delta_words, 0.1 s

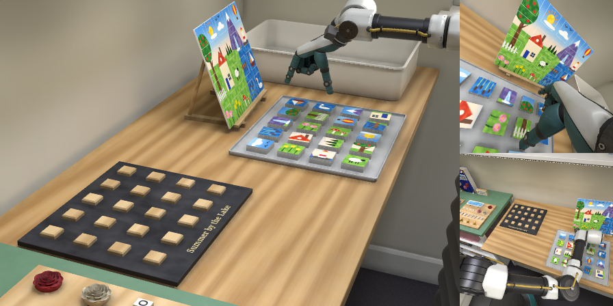R 211 578 1678, -1 100 3, -83 -2 56, 72, tips 15 -12 123, 16 106 124, 6 43 74, -10 40 66, -21 39 60. Base. Camera 686, 1 42 91, 100 -3 0

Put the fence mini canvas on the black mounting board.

R right 7 down 4 away 1 tipnear 1 cw 1 close 1t500500500i500500500m500500500r500500500l500500500 B500500500
